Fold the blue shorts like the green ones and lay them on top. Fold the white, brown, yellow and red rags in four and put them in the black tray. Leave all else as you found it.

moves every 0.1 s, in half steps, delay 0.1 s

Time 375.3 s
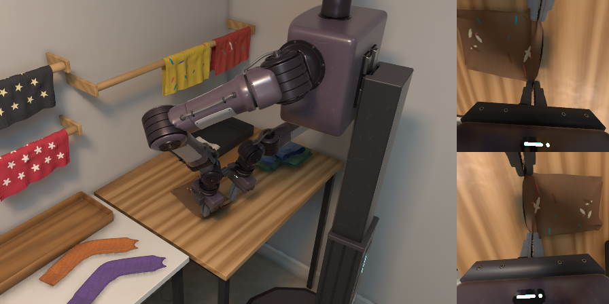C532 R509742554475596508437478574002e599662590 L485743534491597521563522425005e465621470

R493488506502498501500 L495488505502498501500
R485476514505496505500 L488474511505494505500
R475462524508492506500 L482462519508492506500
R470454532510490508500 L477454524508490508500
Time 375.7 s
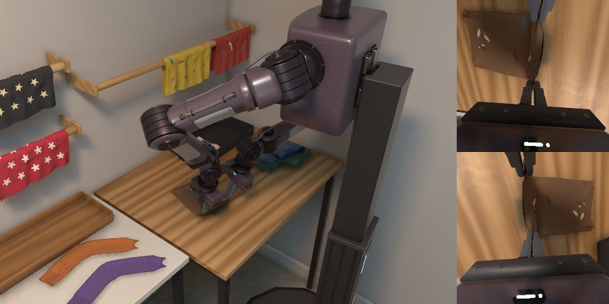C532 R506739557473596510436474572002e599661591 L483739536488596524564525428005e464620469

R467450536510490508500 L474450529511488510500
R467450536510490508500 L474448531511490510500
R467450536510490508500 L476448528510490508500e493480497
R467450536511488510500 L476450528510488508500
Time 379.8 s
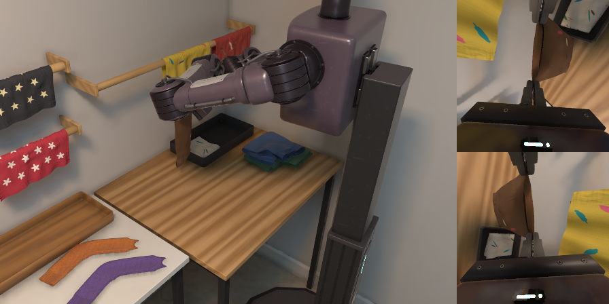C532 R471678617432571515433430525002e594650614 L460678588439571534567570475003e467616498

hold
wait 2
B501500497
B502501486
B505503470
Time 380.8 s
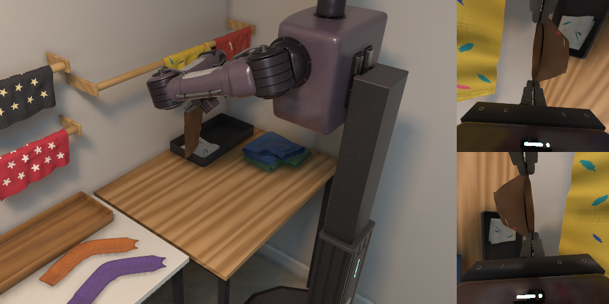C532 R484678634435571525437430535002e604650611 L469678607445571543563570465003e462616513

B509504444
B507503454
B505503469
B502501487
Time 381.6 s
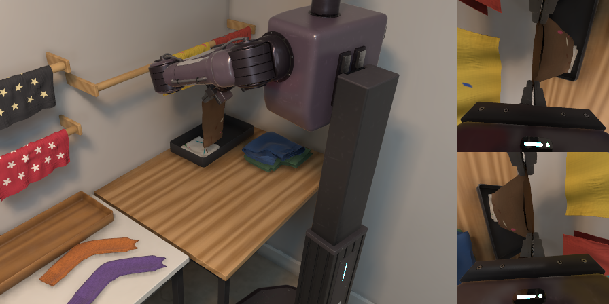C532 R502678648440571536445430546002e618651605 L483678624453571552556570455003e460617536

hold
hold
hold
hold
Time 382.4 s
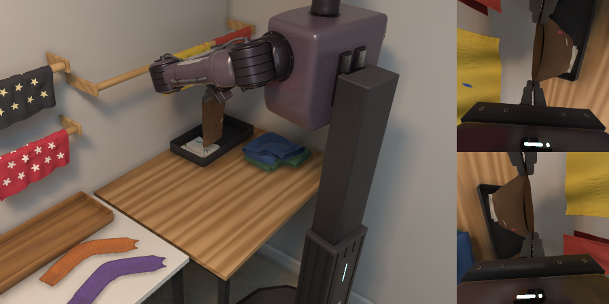C532 R502678648440571536445430546002e618650605 L483678625453571552556570455003e460616537

hold
hold
R501510490 L501510490
R500526486 L501526483
R498540485500498500500 L498538482
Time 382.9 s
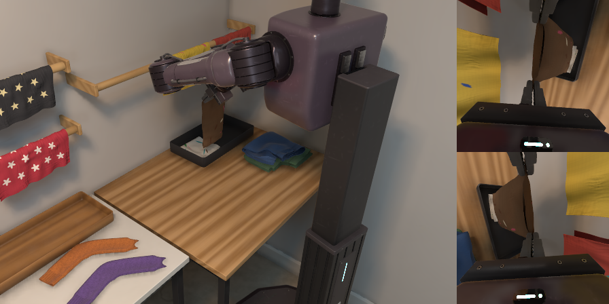C532 R502679648440572536444431546002e619651605 L483679624453571552556570455003e460617536

R493548488 L494546487500500500500
R482548504 L481548500
R470544516 L469544515
R464542522 L464542525
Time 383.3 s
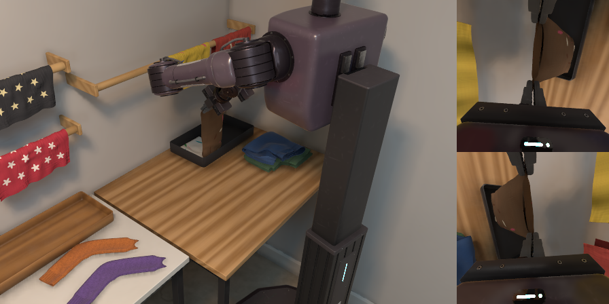C532 R500689647440572535444431545002e619651604 L481689622453571551556570455003e459617534

R464542525499500498500 L465542527499500498500
R465538524 L467538526498500497500
R467536526498500497500 L467536523497502495500e511494517
R467536526497500495500 L467536523498502497500
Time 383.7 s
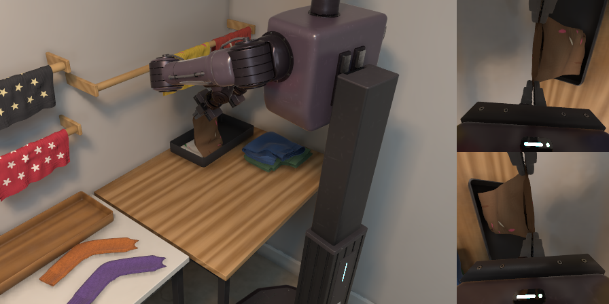C532 R492699653440573535443432546002e610652606 L473699629453573550557568454003e460616536

R465534524496500498500 L464536525498500497500
R465536524496500498500 L467536526497500495500
R467536526497500495500 L467536526497500495500
R467536526497502495500 L467536526497500495500
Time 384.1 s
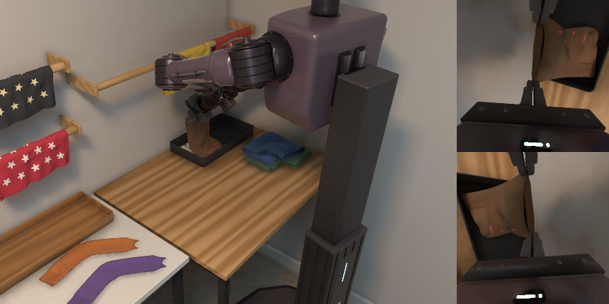C532 R484708659443575532441435548002e597650608 L465708635456575549559565452003e463617540

R468536525497502495500 L465534524497500495500
R471532521498500497500 L469532519498500497500
R474526519498500497500 L475528516496500498500
R482518513 L482520513
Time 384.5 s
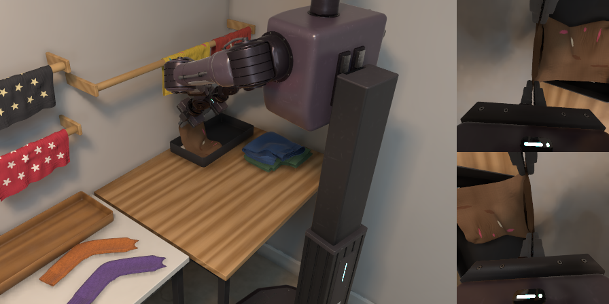C532 R476716665445578530439438549002e583646609 L457716641459578547561562451003e469621544

R488510507499500498500 L490512506499500498500
R497504502 L496504500
hold
hold
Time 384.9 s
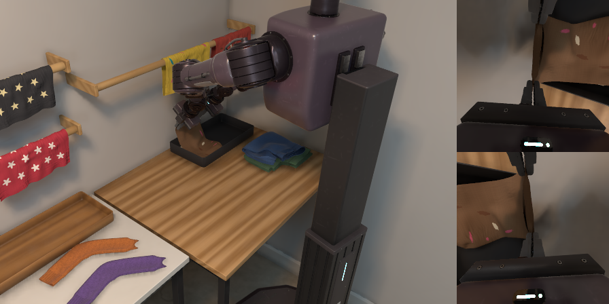C532 R473720668447579530438440550002e575642609 L454720644460579545562560450003e474623547

hold
hold
hold
R504496495 L502496496
hold
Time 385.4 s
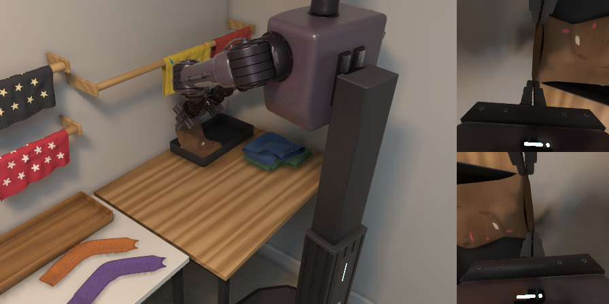C532 R473720668447579530438440550002e575642609 L454720644460579546562560450003e474623547

R505496497 L501496494
hold
hold
hold
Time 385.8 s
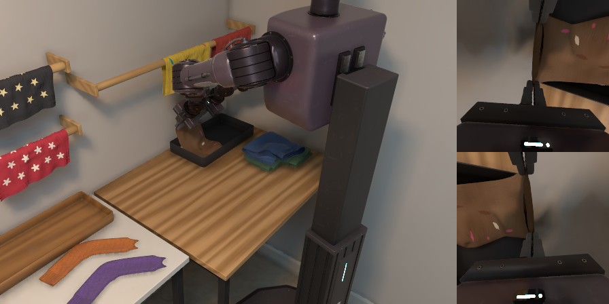C532 R474720668447579530438440550002e575643609 L454720644460579546562560450003e474623547

hold
R499494498500502500500 L497496499500502500500
R496492500500504500500 L493494504500506500500
R493490504500506500500 L486490508501508502500
R492488505501508502500 L482488509501508502500
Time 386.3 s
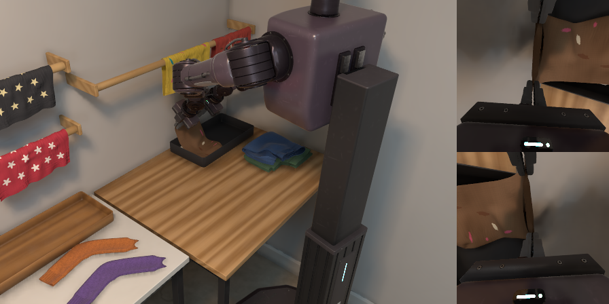C532 R473719669447579531439440551002e574642609 L453719645461579547561560448003e474623547

R490488504501508502500 L482488509501508502500
R490490504501508502500 L486488508503506501500
R495492503 L492492505503506501500
R497492499502504499500 L494494501500504500500
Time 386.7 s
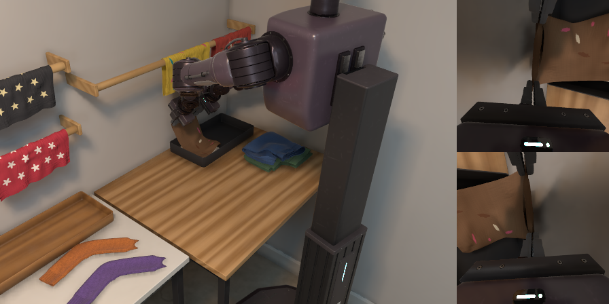C532 R470717670448579534443439554002e571641609 L449717648463578550558561446003e474622547

hold
hold
R505498497
hold
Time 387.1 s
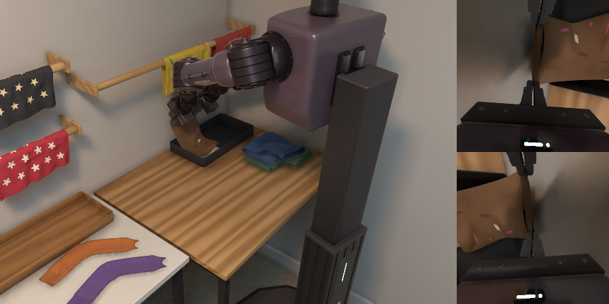C532 R470717671449579535443439555002e570640608 L448717648463579550557561445003e475622548

hold
hold
R510500494498498501500 L511502491499498498500
R520506490496494498500 L521506485496494498500
R528512485495490496500 L533512477495492496500
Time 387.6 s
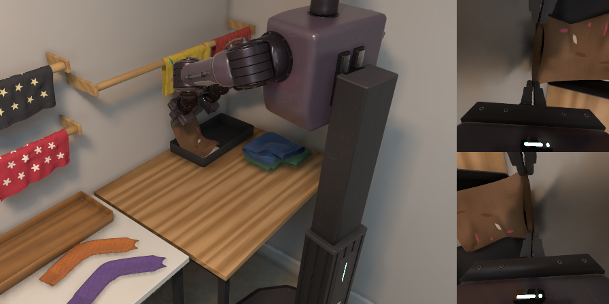C532 R471718670449579534442439554002e571641608 L449718647464579549558560446003e475622548

R533516482494488494500 L541516475494490494500e520508509
R534524483493490493500 L540524473493488493500e526510512
R532526483493490493500 L541526475493490493500
R532530483492490491500 L539530476492490491500
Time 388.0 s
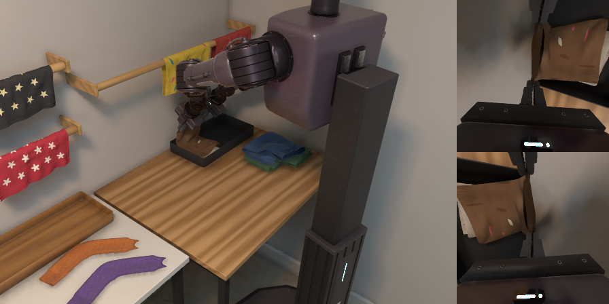C532 R477723667450583526435445552002e575642609 L458723643464583542565555448003e476623548

R530530484492490491500 L538530478494490490500
R530530484495492492500 L537532477495492492500
R533530482495494492500 L537532477495492492500
R535532480494494490500 L536532475493492493500
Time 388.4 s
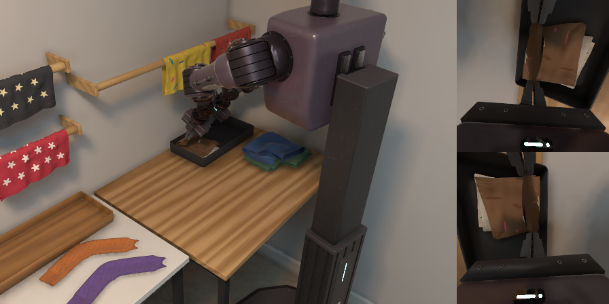C532 R484730664454587518428452550002e575642610 L466730639467587536572548450003e481627549

R533530482495494492500 L537530477495494492500
R532530480495494492500 L536530475494496490500
R534530479494494490500 L533530474494496490500
R528526478495496492500 L533526477495496492500
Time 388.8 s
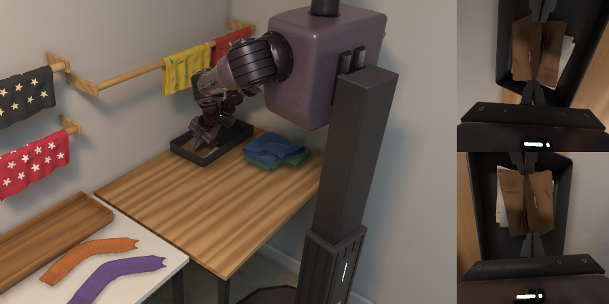C532 R491738661460591512423459549002e574641610 L474738634471591530577540451003e488631550

R527520479497498492500 L527522479496498493500
R522514482497498492500 L522516482497498495500
R516508488 L514508484498498497500
R508502490499500498500 L508502490
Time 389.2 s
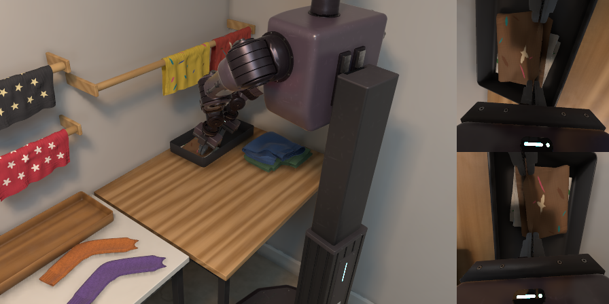C532 R495743658465593508420465548002e573641609 L479743631475593526580535452003e493634550

hold
hold
hold
L500494493
hold
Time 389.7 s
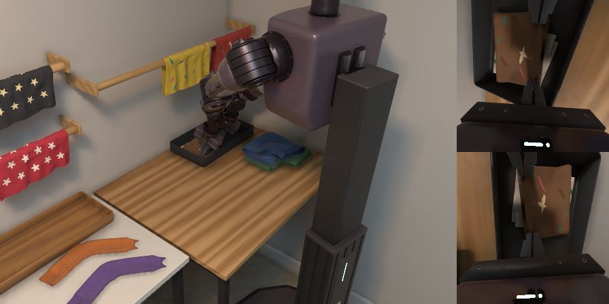C532 R496744657465593508420466548002e572641609 L480744631476593526580534452003e494634550

R503492493
hold
hold
hold
